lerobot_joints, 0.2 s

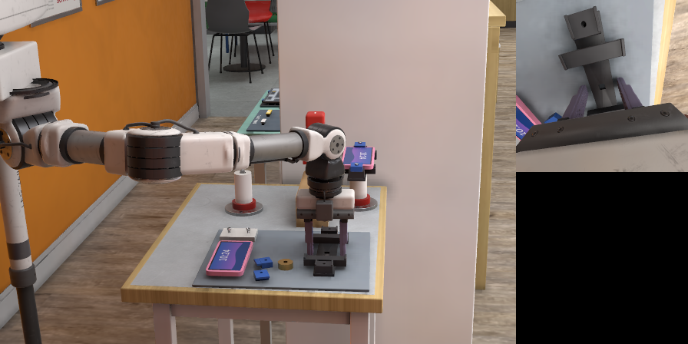R joints 40 95 -98 86 -85 82 -42, 815 31 19, 1 0 -100, 100 -3 1, 54. Torso joints 631. Base. Camera 859 -1476 665, -11 95 -30, 99 11 -3
{"j1.pos": 39.5, "j2.pos": 94.7, "j3.pos": -98.0, "j4.pos": 86.2, "j5.pos": -85.2, "j6.pos": 82.0, "j7.pos": -42.0, "grip.pos": 49, "t1.pos": 631.4, "forward.pos": 0.0, "left.pos": 0.0, "turn_left.pos": 0.0}

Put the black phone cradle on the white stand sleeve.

{"j1.pos": 39.5, "j2.pos": 94.7, "j3.pos": -98.0, "j4.pos": 86.2, "j5.pos": -85.2, "j6.pos": 82.0, "j7.pos": -41.9, "grip.pos": 12, "t1.pos": 631.4, "forward.pos": -0.2, "left.pos": 0.1, "turn_left.pos": 0.0}
